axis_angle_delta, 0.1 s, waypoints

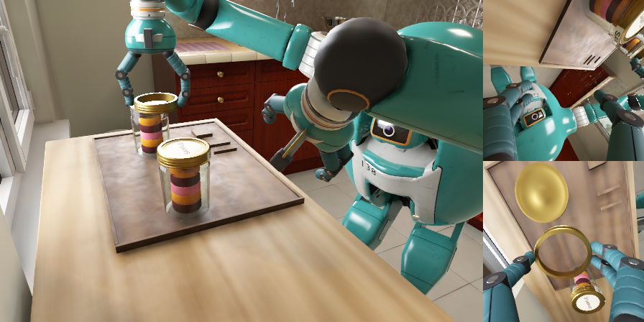R 500 -345 165, 0 0 -100, -79 62 0, 82, tips 0 -51 145, 12 48 146, -12 48 146. L 462 -27 162, -53 -58 -63, 23 -80 55, 96, tips 0 57 148, 12 -56 148, -12 -56 148. Base. Camera 857 243 363, -64 -63 -45, -71 71 2

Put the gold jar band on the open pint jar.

right position: -1.1 -2.9 2.0; rotation: 0.00 0.00 1.00 16.2; gripper: 6.7; thumb: 0.0 0.4 0.0; index: 0.0 -0.4 0.0; middle: 0.0 -0.5 0.0
left position: -0.2 -3.3 0.2; rotation: -0.55 0.69 0.47 15.4; gripper: 9.4; thumb: 0.0 0.1 -0.1; index: 0.0 -0.2 -0.1; middle: 0.0 -0.2 -0.1
base: 0.0 0.0 0.0
